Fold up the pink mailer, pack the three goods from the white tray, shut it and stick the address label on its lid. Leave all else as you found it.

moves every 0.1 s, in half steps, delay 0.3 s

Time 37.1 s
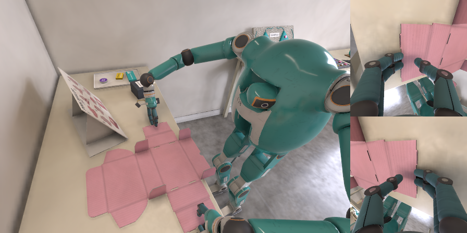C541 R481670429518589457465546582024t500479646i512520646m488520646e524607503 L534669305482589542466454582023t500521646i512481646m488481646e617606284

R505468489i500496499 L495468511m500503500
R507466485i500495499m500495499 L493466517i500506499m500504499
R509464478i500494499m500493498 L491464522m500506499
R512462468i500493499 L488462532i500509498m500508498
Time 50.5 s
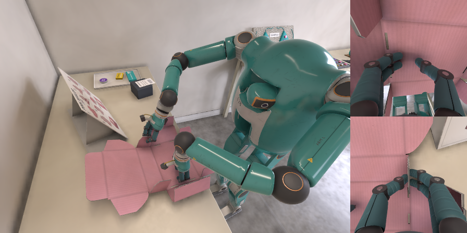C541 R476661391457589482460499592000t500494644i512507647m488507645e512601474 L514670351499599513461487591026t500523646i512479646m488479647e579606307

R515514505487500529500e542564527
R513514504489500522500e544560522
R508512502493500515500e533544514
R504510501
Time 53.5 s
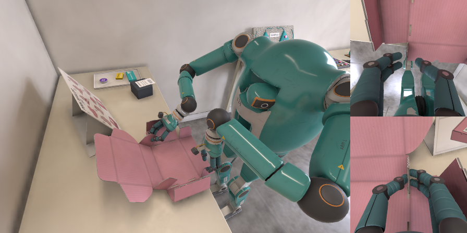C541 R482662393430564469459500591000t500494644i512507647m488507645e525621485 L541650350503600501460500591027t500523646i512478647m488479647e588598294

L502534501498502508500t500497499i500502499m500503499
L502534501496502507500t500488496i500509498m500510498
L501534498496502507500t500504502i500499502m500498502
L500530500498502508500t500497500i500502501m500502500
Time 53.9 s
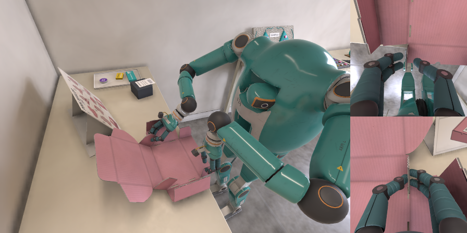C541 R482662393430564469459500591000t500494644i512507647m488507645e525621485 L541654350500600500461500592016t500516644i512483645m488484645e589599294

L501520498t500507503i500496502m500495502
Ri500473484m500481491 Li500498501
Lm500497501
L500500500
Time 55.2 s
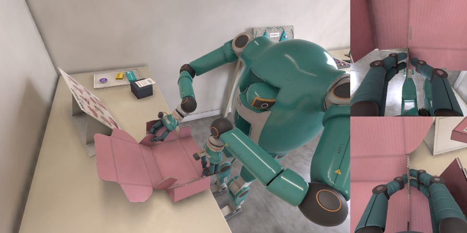C541 R482662393430564469459500591000t500494644i512507647m488507645e525621485 L541661350495600498462500592005t500512646i512489647m488490647e591603294

Lt500478487i500516491m500518490
L498502499501500498500t500471480i500523486m500524486
L494502498503500490500i500522488
L487502496507502483500t500472482i500522488m500524487
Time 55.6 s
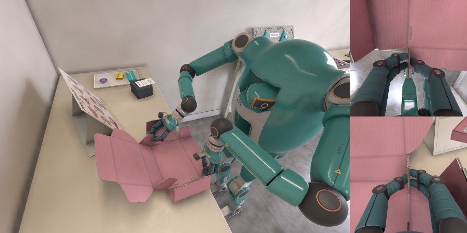C541 R482662393430564469459500591000t500494644i512507647m488507645e525621485 L541661350495600498462500592000t500509646i512492647m488493647e591603294

L481504494510500476500
L478506491511500470500t500473483
L476508489512500466500
L474510488512500466500
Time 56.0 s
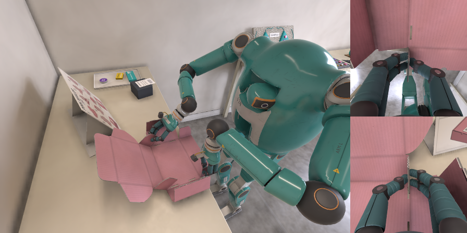C541 R482662393430564469459500591000t500494644i512507647m488507645e525621485 L540661350502600500463500593000t500507644i512493646m488494646e590603295

L476512489512500466500
Ri500472483m500482492 L476514489512500468500
L481514492510500474500e466498536
L485514493508500480500e472492529
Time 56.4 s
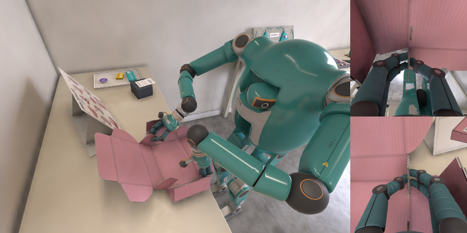C541 R482662393430564469459500591000t500494644i512507647m488507645e525621485 L537660348526596510463501593000t500507644i512493646m488494646e583602301

L491512495505500489500e485494516
L497512497501500496500
hold
L499510498
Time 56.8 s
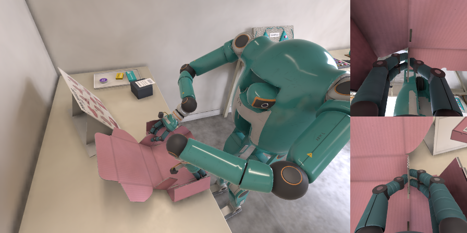C541 R482662393430564469459500591000t500494644i512507647m488507645e525621485 L534660347545587518463500593000t500507644i512493646m488494646e575601308

Rt500525485i500474484m500484493 Lt500475484i500521489m500522488
R502510501501502496500t500521488i500477486m500487495e507510498 L493512496498500508500t500478487i500518491m500519490
R507512504502502492500t500519490i500479488m500489496e511516497 L485514493493498515500t500481490i500516493m500517492
R513514506505502489500t500517491i500480489m500490497e511516497 L482518490491498522500t500483491i500515493m500515493
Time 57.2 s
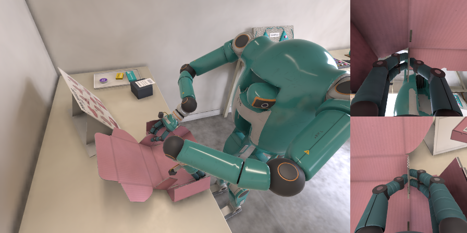C541 R482662393430564469459500591000t500494644i512507647m488507645e525621485 L533660347547586519463500593000t500507644i512493646m488494646e574601309

R519516508508502488500t500516492i500481490m500491497e510516495 L478522489489500530500t500484492i500514493m500514494
R520520508509502484500t500515492i500482491e515520492 L478524489488498534500t500485492i500514493
R519522508508502480500i500483491e517524491 L481526492486498533500t500486493m500513495
R517526507508502481500t500515493i500484492m500492497e516522490 L485526493486498531500i500513494
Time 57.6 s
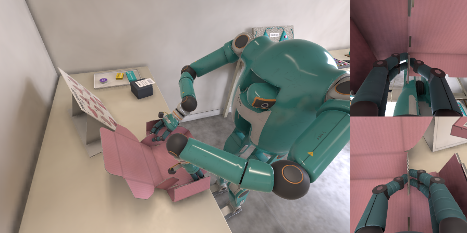C541 R484662393433568471461500592000t500493645i512507646m488508646e526623485 L531662346536592514463500593000t500507644i512493647m488493646e576600307

R513530506507500485500t500515493i500485493e515520492 L489526495489500530500
R508530502505498489500e517520493 L493526496492500527500t500487494
R504530501e519522493 L494526498493498523500
R502532501e519522493 L496526499492498519500
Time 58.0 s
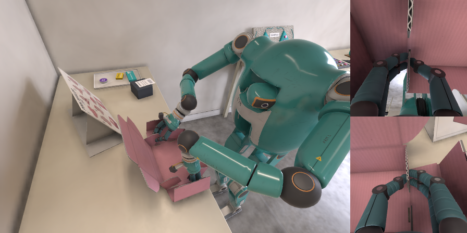C541 R487664395440576475462501593000t500492645i512506645m488508647e529627483 L527666344515599505462501593000t500507644i512493647m488493646e580600302

R500528500t500514493i500486494e516518495 L496524499494500513500i500512494m500513495
R496524501e510512495 L498518499498500508500
hold
Rm500492496 Lm500512495
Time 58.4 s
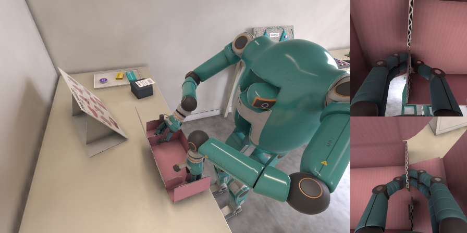C541 R489667395442578475462501592000t500493645i512507645m488508647e533631482 L526669344500600500462500593000t500507645i512493647m488493646e584602300

hold
R496512501502500499500
R496514499498500506500e519516500
R498516499496500513500e536532505
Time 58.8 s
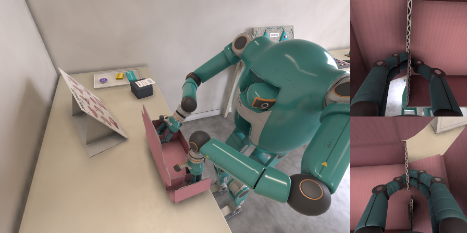C541 R489668395443578476462501592000t500493645i512507645m488508647e534632482 L525670344497600499463500593000t500507645i512493647m488493646e584603299

R498518501494500519500e539532508
R498518501494500519500e541530509
R496516499492500519500i500487495m500491496e548534506 L501506498
R496514501493500517500e551534503
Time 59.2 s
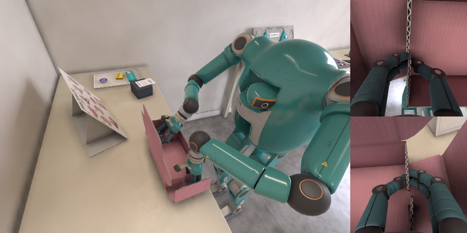C541 R489669395437573473462501592000t500493645i512507645m488508646e538635483 L525670344497600499463500593000t500507645i512493647m488493646e584603299

R498514501496500511500
hold
hold
L500504500t500491496i500510495m500509497
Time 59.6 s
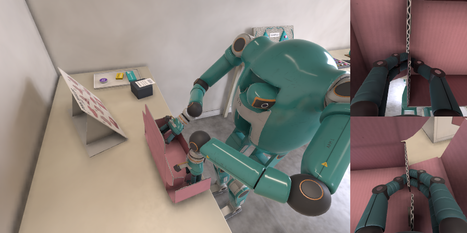C541 R489669395428563469461501592000t500493645i512507646m488508646e547642484 L525670344497600499463500593000t500508645i512493647m488493646e584603299

L500500500t500497499i500503499m500503499
L498494499t500501500i500499500m500499500
L498486499t500502500i500498500m500498500
L500470500t500503500i500497500m500497500
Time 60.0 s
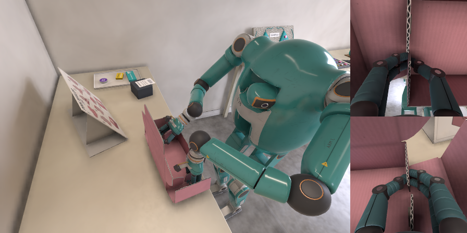C541 R489669395428562469461501592000t500493645i512507646m488508646e548642484 L525670344497600499462500593000t500508645i512492647m488493646e584603299

L499454502t500504500i500496500m500496500
L497434503499500504500t500512500i500488500m500488500
L491420501497500510500t500519500i500481500m500481500e495456488
L481416494494498519500t500520500i500480500m500480500
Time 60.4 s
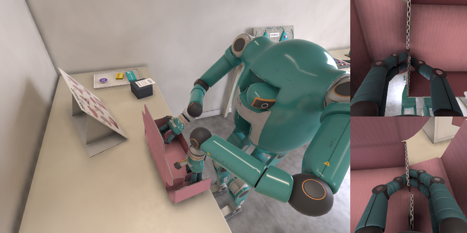C541 R489669395428562469461501592000t500493645i512507646m488508646e548643484 L525665344497600498462500593004t500511645i512490647m488490647e584601298

L473422485494498527500
L477440459493496531500
L487456433493496529500
L497472428495498524500
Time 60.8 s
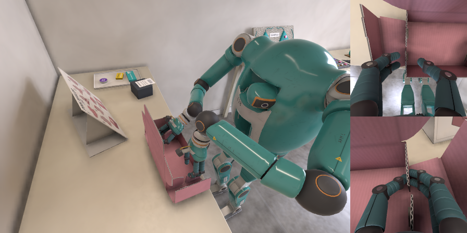C541 R489669395428562469461501592000t500493645i512507646m488508646e548642484 L522647343486599495462499592041t500530646i512472647m488472647e584592296

L500482439497500518500
L500494465497500510500
hold
hold
